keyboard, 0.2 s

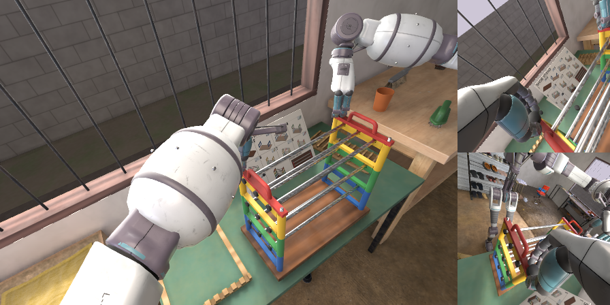R 328 501 722, 3 100 8, -35 9 -93, 23, tips 22 33 153, 34 76 154, 9 77 155. L -30 495 505, -5 100 -2, 13 -1 -99, 23, tips 21 -34 153, 34 -78 154, 9 -78 154. Base. Camera 918, -9 67 74, 99 13 0

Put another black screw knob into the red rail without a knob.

R> x15 L> x15
